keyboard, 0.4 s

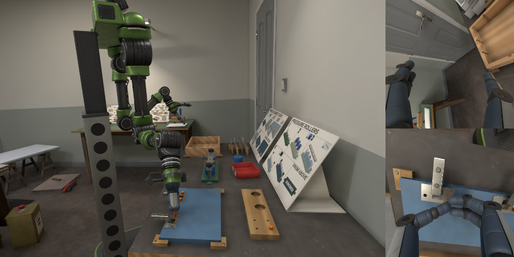R -83 403 632, 0 100 0, -13 0 99, 0, tips 0 -7 129, 12 6 131, -12 6 131. L -59 198 1573, 76 51 40, -31 83 -47, 126, tips 0 75 145, 12 -74 147, -12 -74 147. Base. Camera 443, -1 20 98, 100 5 0

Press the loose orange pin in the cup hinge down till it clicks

R> f9 thumb 0 15 -14 index 0 -12 -9 middle 0 -12 -9
